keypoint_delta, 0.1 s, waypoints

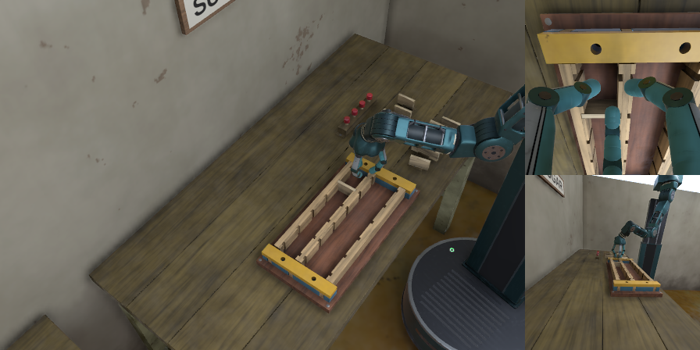R 215 1166 983, -2 100 -2, 35 -2 -94, 31, tips 0 -24 153, 21 12 153, -20 11 152. Base. Camera 1260, -6 77 64, 100 7 0

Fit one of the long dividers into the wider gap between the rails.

R592501551501499496498499505t500502499i499500499m500500500 B499500500
